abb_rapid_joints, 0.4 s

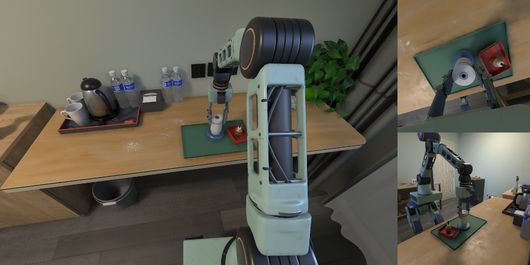R joints 3 39 5 82 -4 59 3, 598 4 112, -1 0 -100, 0 -100 0, 55. Torso joints 261. Camera 1 130 648, 69 -4 -72, -6 -100 0
MoveAbsJ [3.1,38.9,5.1,82.4,-3.5,59.2,2.7], vmax, fine, tool0;
g_MoveTo 55.2;
Set_torso [260.8];

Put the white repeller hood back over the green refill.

MoveAbsJ [3.0,40.0,4.9,83.4,-3.6,57.0,2.8], vmax, fine, tool0;
g_MoveTo 53.5;
